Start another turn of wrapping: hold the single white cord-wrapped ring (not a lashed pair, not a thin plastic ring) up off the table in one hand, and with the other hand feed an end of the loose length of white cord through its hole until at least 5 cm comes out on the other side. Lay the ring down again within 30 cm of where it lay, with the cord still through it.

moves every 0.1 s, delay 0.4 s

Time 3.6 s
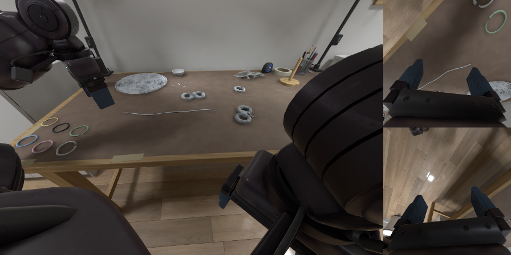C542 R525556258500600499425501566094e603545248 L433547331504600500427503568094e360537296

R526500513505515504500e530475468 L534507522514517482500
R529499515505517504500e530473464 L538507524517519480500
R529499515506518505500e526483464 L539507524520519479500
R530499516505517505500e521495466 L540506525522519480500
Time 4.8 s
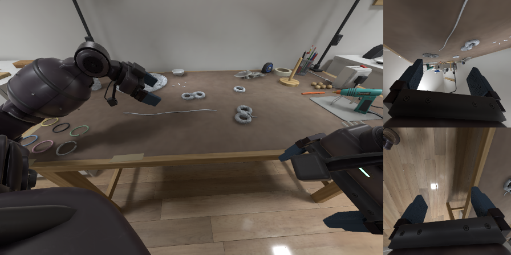C542 R554556273488597520477477595094e627533215 L472553356571559537477470592094e370562301

R530499515504517508500 L549502531524513520500
R529499514503516508500 L547503530523512521500
R524500512502512507500 L536504525518510517500
R517500509502509506500 L525503518513507513500e524461524
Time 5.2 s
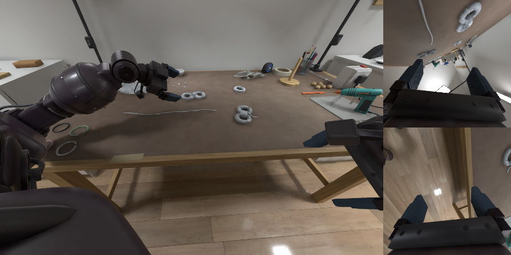C542 R566555280483594530504471596094e630536204 L491554368573553543499438578094e380556318

R512499506502507505500 L520503514510506510500
R512499506501507504500 L519502514510506510500e522478516
R514500507501507504500 L518503515509506510500e521496514
R514500508501507505500 L520503516510506510500e525516514
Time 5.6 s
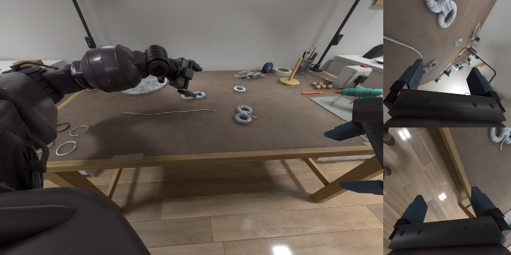C542 R576555285479591536525469592094e631538198 L506555378567558547527423558094e392535334

R515499507501508505500 L522504515510507511500e529528514
R515499507501508506500 L523504515510508512500e532532513
R518499509501509507500 L527505519512509514500e539535513
R524499512502512509500 L535505525516512518500e551533514
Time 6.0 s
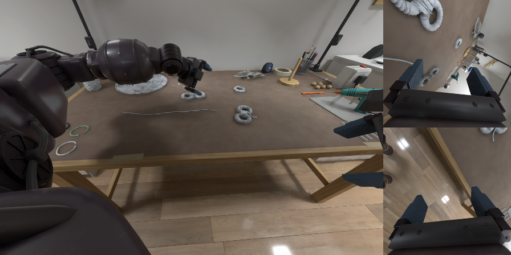C542 R582555288477589540536469588094e631539196 L514556384562560549543421543094e402532340

R529499514502514510500 L543506528518515522500e558521515
R530499515502515512500 L545507530518517523500
R530499515502515512500 L545507530518518524500
R530499515501514513500 L544507530517518524500
